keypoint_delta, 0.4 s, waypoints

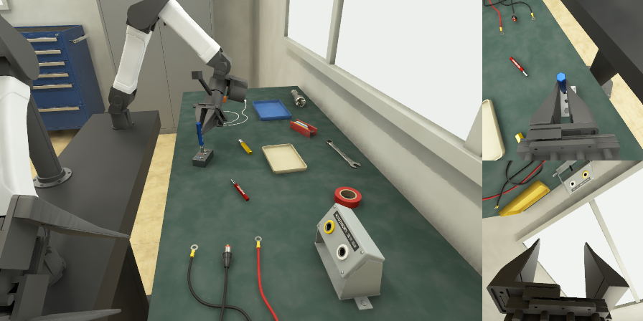R -147 275 216, 98 16 11, 0 -60 80, 75. L -122 356 758, -19 66 -73, -96 2 27, 11. Camera 467, -1 52 86, 100 2 0

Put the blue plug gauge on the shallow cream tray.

L514482497537528518510515513
